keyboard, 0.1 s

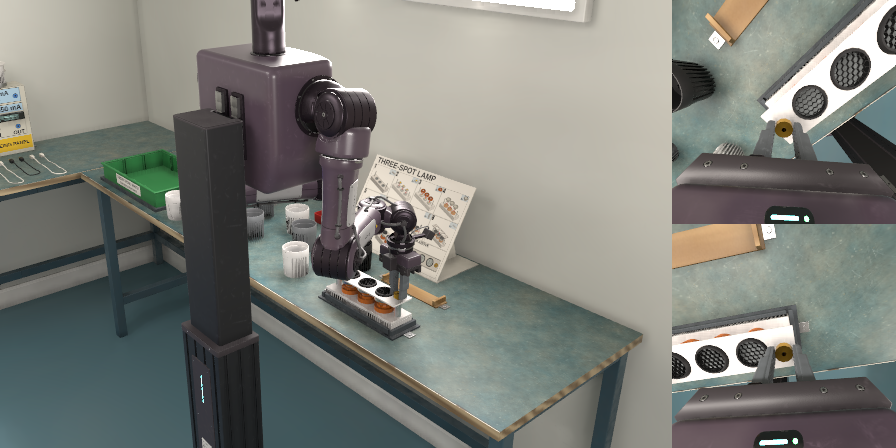R 162 906 1660, 0 100 0, 58 0 -81, 24. L 12 905 1836, 0 100 0, -12 0 -99, 25. Base. Camera 1018, 0 40 92, 100 0 0

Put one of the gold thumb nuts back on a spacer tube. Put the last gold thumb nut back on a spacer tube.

R> e1 z15 L> e1 z15
